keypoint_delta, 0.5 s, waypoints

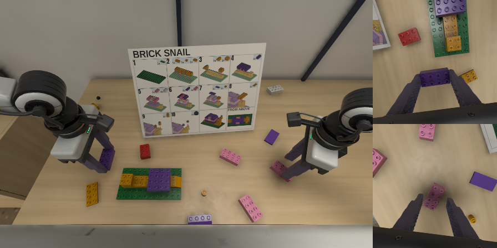R 310 471 182, 0 100 0, 49 0 87, 53. L -241 448 197, -1 100 0, 0 0 -100, 62. Base. Head 0 54. Camera 521, 0 81 58, 100 0 0

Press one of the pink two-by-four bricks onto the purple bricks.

R502499501524500492473500509 L590478459500500509500501489 B500500500
